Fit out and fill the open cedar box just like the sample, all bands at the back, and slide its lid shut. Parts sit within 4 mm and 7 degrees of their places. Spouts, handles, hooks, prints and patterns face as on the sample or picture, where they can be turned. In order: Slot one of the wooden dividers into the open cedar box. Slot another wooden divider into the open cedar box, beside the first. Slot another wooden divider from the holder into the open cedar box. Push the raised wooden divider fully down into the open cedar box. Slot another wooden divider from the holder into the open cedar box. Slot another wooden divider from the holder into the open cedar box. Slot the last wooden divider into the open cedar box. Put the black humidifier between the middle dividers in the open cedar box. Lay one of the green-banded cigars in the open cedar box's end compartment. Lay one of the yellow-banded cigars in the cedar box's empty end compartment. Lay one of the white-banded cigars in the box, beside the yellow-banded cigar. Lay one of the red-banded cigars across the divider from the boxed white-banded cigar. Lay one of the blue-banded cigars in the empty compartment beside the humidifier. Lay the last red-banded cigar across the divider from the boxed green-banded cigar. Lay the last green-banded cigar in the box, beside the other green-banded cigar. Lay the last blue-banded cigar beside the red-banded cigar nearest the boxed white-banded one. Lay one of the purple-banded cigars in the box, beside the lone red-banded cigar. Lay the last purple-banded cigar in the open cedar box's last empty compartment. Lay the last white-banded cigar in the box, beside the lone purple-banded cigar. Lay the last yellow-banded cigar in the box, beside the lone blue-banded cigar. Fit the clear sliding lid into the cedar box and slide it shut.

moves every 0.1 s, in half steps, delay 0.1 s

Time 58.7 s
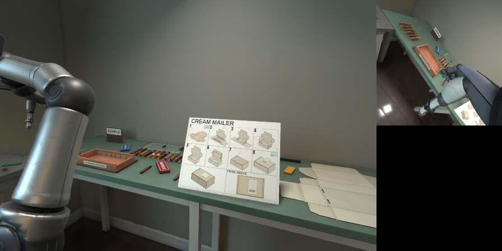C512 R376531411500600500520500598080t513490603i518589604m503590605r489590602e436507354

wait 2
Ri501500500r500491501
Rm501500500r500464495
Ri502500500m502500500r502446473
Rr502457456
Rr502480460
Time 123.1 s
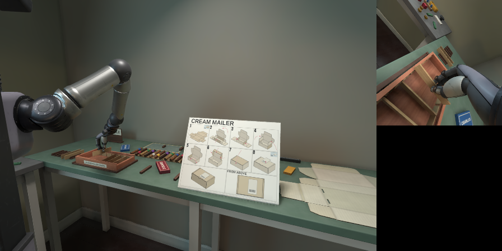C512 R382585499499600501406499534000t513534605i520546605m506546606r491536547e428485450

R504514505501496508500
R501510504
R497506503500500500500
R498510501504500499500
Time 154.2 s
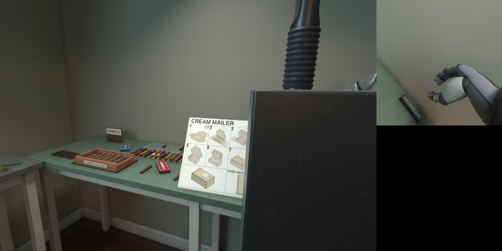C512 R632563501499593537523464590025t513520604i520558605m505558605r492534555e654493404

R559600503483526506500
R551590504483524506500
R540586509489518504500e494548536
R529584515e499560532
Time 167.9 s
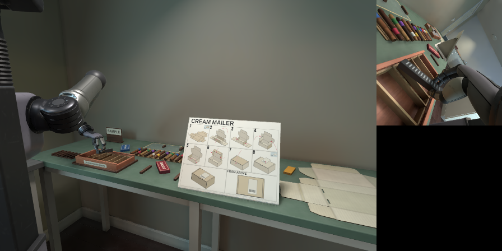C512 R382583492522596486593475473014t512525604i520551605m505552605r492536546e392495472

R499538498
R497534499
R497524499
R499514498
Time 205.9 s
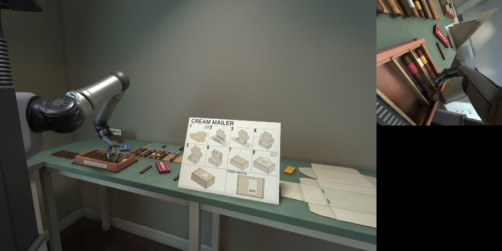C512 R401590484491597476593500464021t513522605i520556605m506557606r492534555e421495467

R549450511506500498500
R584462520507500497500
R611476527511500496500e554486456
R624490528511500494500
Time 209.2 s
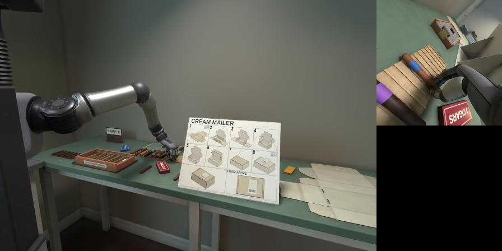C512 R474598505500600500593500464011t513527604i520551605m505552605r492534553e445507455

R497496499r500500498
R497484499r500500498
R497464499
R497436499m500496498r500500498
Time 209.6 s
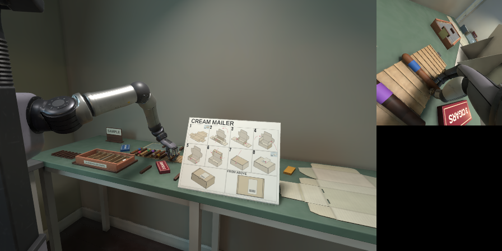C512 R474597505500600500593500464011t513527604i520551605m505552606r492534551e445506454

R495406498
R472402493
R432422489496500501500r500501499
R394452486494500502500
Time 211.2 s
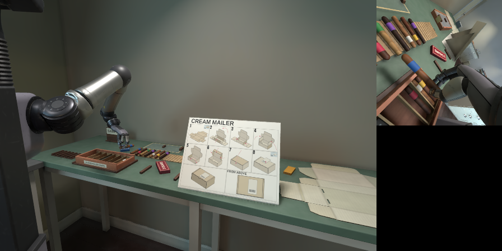C512 R404579496494599486593500464011t513527605i520551605m506551605r492535549e419490465

R365504482491500504500
R382508482493500505500
R407512486495500504500
R439510491
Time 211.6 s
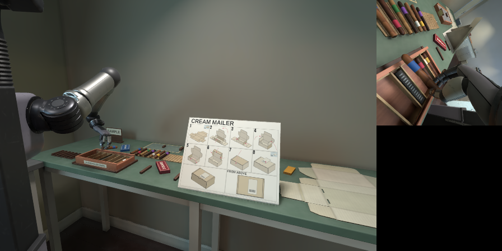C512 R384579494493598481593500464011t513527605i520551605m506551605r492535549e408492470

R467506493
hold
hold
hold
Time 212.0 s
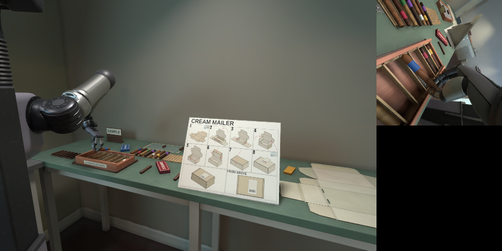C512 R376581492492598480593500464011t513527605i520551605m506551605r492535549e403494471

R500514500498502501500
R500528500496504501500
R500538500494504500500
R500540500
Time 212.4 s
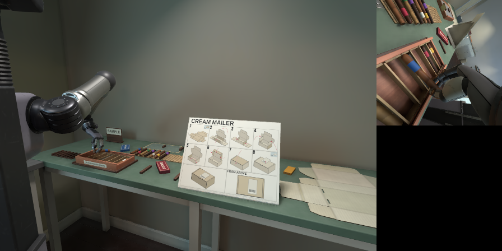C512 R377585493491597478593500463011t513527605i520551605m506551605r492535549e403496473

R499538498e486520509
R499534498t500506498i499497499m500498499r500501499
R499524498t500502500i500499500m500499500r500501500
R498516501t500499500i500501500m500501500r500499500
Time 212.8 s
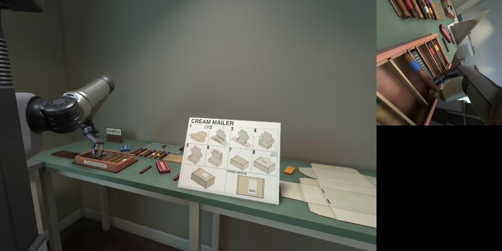C512 R377590492491597477593499462012t512527604i520551605m506551605r492535548e401499474

Rt501498500i500502500m500502500r500499501
Rt501497500i500504500m500503500
Rt501496500i500504500m500504500
Rt500497500
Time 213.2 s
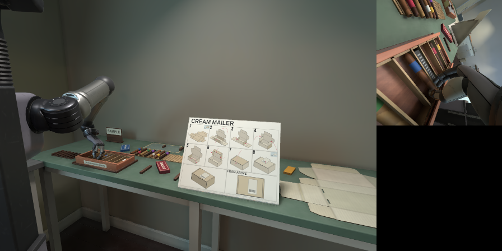C512 R377592493491597477593499462018t513524605i520555605m506555605r492535549e401501475

R499498496r500500501
Rr500499503
Rr500499504
R499496498r500499504
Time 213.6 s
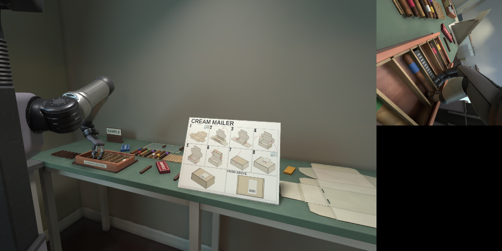C512 R377592493491597477593499462022t513522605i520556605m506556605r492534551e401501474

R499492498r500500503
R499478498r500500502
R499462498
R514452510504500499500i500501500r500500501
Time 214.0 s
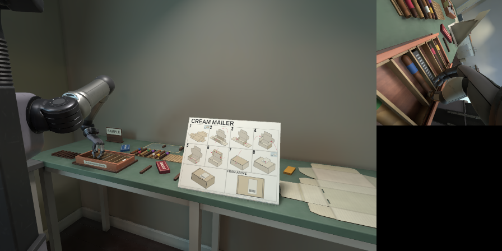C512 R377589493491597477593500462022t513522605i520556605m506557605r492534555e401499474

R542450527507500497500
R571462548511500496500
R594476563515498494500
R608490571517498494500
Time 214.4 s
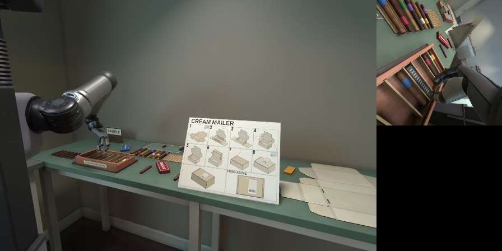C512 R384583498493598482593500462022t513522605i520557605m506557605r492534555e405495472

R611496574517498494500
R613498573517498494500
R614498575519498493500
R610508572518498491500
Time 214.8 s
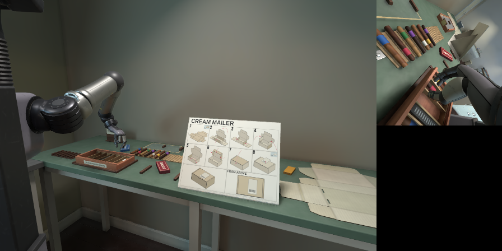C512 R406582513496600492593501464022t513522605i520557605m506557605r492534555e415496470

R602526566514498492500
R582540554511500494500
R560544539507500497500
R534536523
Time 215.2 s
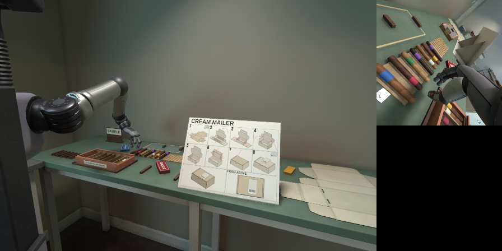C512 R420587522499600498593500464022t513522605i520557605m506557605r492534555e417501471

R517520511
hold
hold
hold
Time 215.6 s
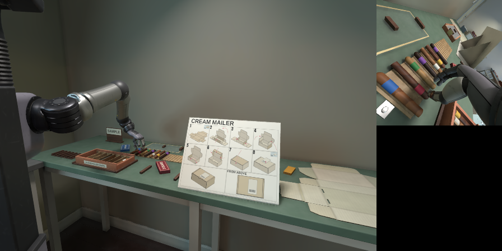C512 R423590525500600500593500464022t513522605i520557605m506557605r492534555e418505472

R486510503
R477522507
R477534507
R484538504t500505500i500496500m500495500
R492530501t500506500i500495500
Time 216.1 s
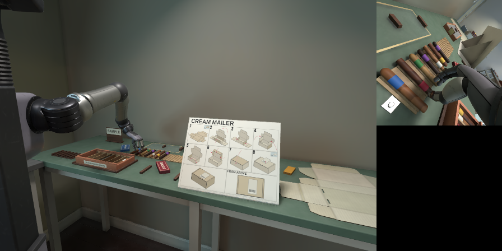C512 R421595526500600500593500464022t513522605i520557605m506556605r492534555e415509474

R497518497t500506500i500495500m500494500
Rt500505500i500494500m500495500
Rt500500499i500495500m500501500
R499504498t500503499i500499500m500499500
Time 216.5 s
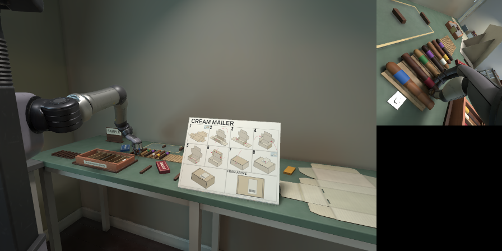C512 R420597526500600500593500464012t513526605i520551606m506550606r492534555e414510475

Rt500508498i499498499m499498499r500500499
Rt501511497i499497498m499497499r500500497
hold
Rt501509498
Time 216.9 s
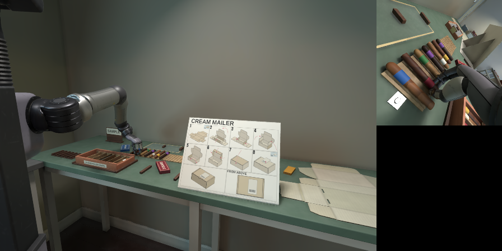C512 R420597526500600500593500464011t513527605i520551605m505550605r492534554e414510475

Rr500500498
Rr500500498
hold
R499498498r500500498
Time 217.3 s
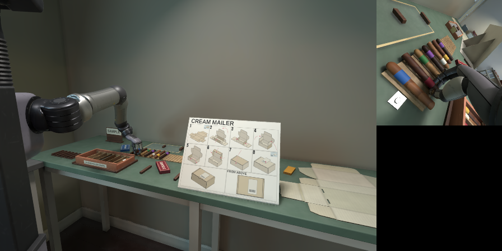C512 R420597526500600500593500464011t513527605i520551605m505550605r492534551e414510475

R499484496
R499462496
R499438498502490499500m500496498r500501499
R499424496502476499500e515436477
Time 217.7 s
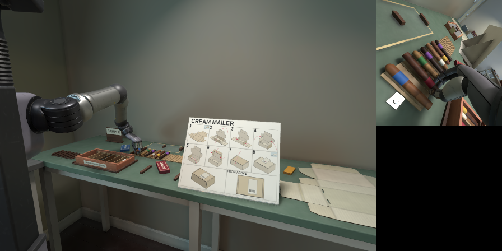C512 R420594526500600500593500464011t513527605i520551605m505550605r492534550e414509474

R499424496503462497500
R496432495503454497500
R492448496503452497500t500508497m500496499r500501499
R488464496503452497500
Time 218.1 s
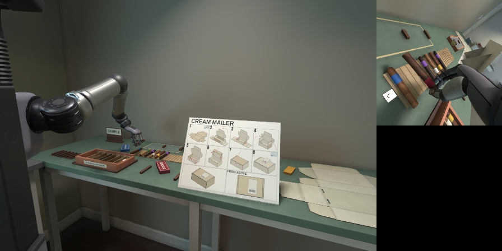C512 R420581526501600502599500489011t513527605i520551605m505550605r492535549e418496469

R483478494503452497500
R476488492501452497500
R471494492501452497500
R467496491503452497500
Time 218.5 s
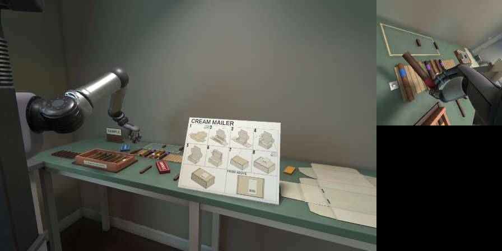C512 R417579525502600503599498517011t513527604i520551605m505550605r492536548e420491465

R466498489503452497500
R464498490503452497500
R464498490503452497500
R464498490503452497500
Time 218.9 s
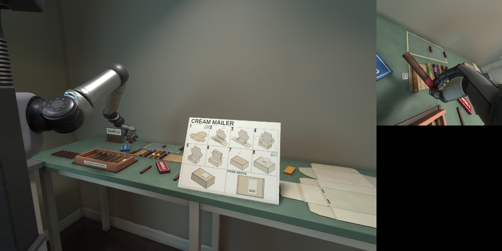C512 R411579524502600506590495544011t513527604i520551605m505550605r492536548e421487463

R466498489501452497500
R466498489500452496500
R466498489502450495500
R464498490502450495500
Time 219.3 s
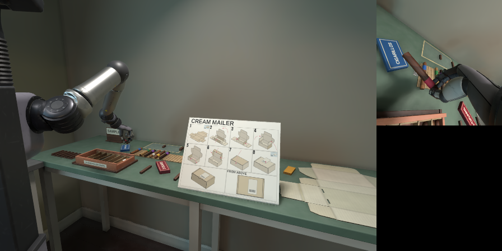C512 R406579522503600507574493567011t513527604i520551605m505550605r492536548e422485460

R464500490502452495500
R464498490502452495500
R464500490500452496500
R464498490500452496500
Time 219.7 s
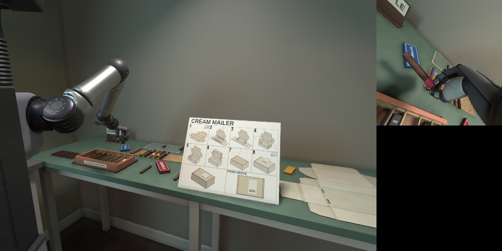C512 R401579521504600509555490583011t513527604i520551605m505550605r492536548e423484459

R464498490502452495500
R464498490502452493500
R466498489502452493500
R466498489502452493500
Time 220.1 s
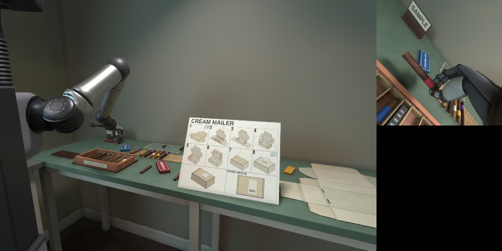C512 R394579520504599511525488596011t513527604i520551605m505550605r492536548e424483457

R467498491502452493500
R464500490502452493500e515504494
R464500490502452493500e513504495
R464500490500452494500e511504496
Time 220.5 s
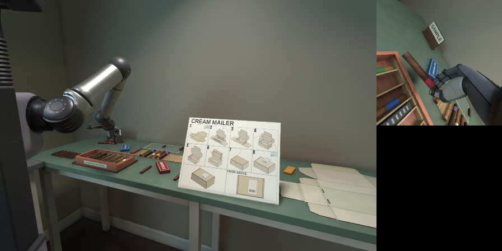C512 R389579518505599513501487599011t513527604i520551605m505550605r492536548e425483457

R464498490500452494500
R464498490499452492500
R464498490501452491500
R467498491501452491500
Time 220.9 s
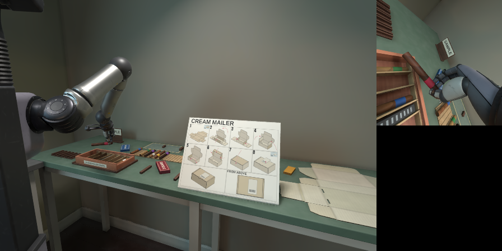C512 R383579517506599515469488594011t513527604i520551605m505550605r492536548e426483456

R467498491501452491500
R467498491501452491500
R465498492501452491500
R464500490501452491500
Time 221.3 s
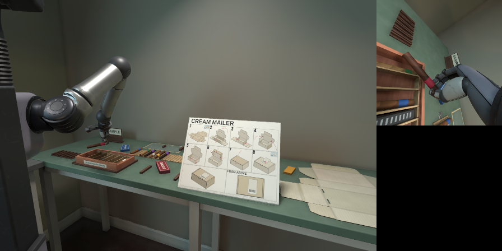C512 R377579516506598517443490582011t513527604i520551605m505550605r492536548e425482456

R464502490499452492500t499508498
R469502490499452492500
R471504492498452490500
R476508492500452489500
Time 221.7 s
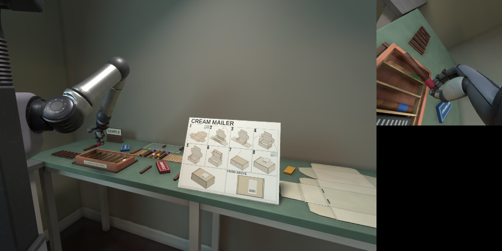C512 R373579514507598518425493565011t512527605i520551605m505550605r492536548e424482457

R481510494500454489500
R485508495500454489500
R492506496499462492500
R495502498500476494500
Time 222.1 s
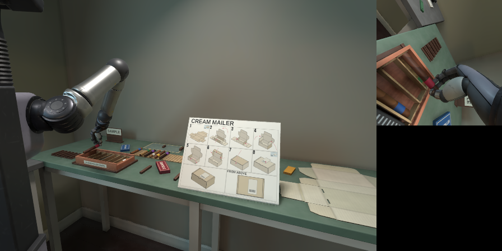C512 R370581514507598520410498543011t512527605i520551605m505550605r492536548e423484459

hold
hold
hold
hold
R497516499509500496500
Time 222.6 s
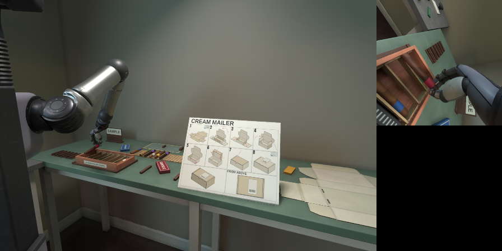C512 R369581514508598521407500536011t512527605i520551605m505550605r492536548e422484460

R497532499515502494500
R501544497515500494500
R503542497
R501534497
